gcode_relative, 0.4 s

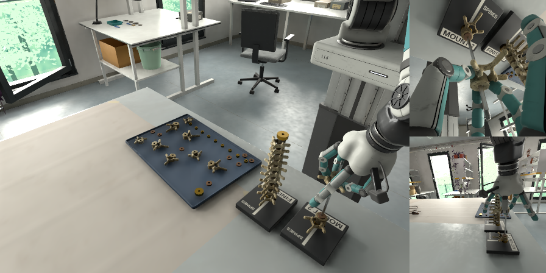R 526 273 195, -6 -34 -94, -17 -92 34, 25, tips 0 -18 144, 88 -28 145, 13 18 146, -12 17 145, -95 -31 143. Base. Camera 1010 463 626, -45 -68 -59, -83 56 -2

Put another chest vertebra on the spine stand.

G91 G1 X0.2 Y-0.5 Z-44.1 A-11.2 B2.0 C-0.2 S10.9
M100 (thumb) 0.0 -1.5 1.2
M100 (middle) -0.6 -0.9 -1.2
